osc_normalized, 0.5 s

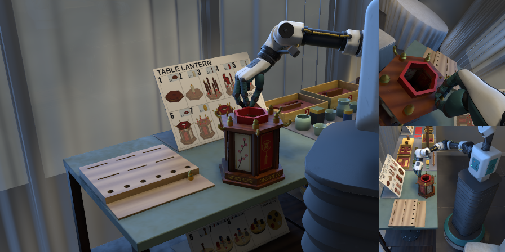R 427 -366 198, 4 8 -100, 67 74 9, 2, tips 16 38 124, 24 50 125, 7 60 126, -10 42 59, -21 40 54. Base. Camera -19 811 611, 45 -82 -36, -88 -47 -5

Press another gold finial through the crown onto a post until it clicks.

[0.004, -0.002, 0.000, 0.000, 0.000, 0.000, 0.47, -0.003, -0.057, 0.006, 0.001, 0.097, 0.006, 0.000, 0.045, -0.001, 0.001, 0.000, 0.025, -0.003, -0.002, 0.023, 0.000, 0.000, 0.000]
